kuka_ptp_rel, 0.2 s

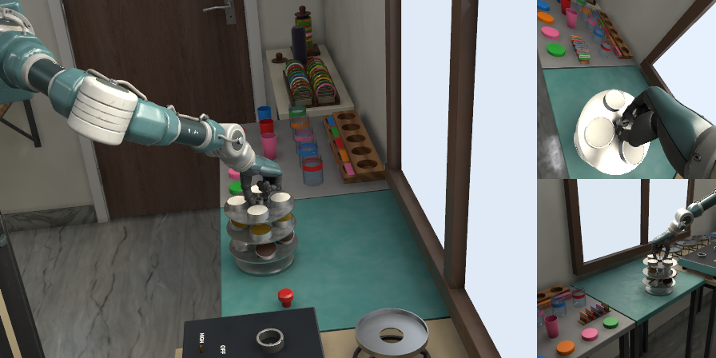R joints 71 67 -104 97 67 -23 21, 524 -262 969, -3 8 -100, 92 39 0, 12, tips 15 26 125, 15 63 126, 6 44 74, -10 40 66, -21 39 60. Torso joints 884. Base. Camera 125 -1631 1745, 26 85 -46, 94 -34 -9

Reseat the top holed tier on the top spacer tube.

PTP_REL {A1 -0.02, A2 0.10, A3 -0.04, A4 0.03, A5 0.05, A6 0.09, A7 -0.10}
GRIP(0.0)
SET_thumb({thumb_x 1.9, thumb_y 17.9, thumb_z -5.6})
SET_index({index_x 2.8, index_y -14.4, index_z -6.5})
SET_middle({middle_x 0.4, middle_y -0.5, middle_z -2.7})
SET_ring({ring_x 0.1, ring_y 0.0, ring_z -3.1})
SET_little({little_x 0.6, little_y 0.0, little_z -3.2})
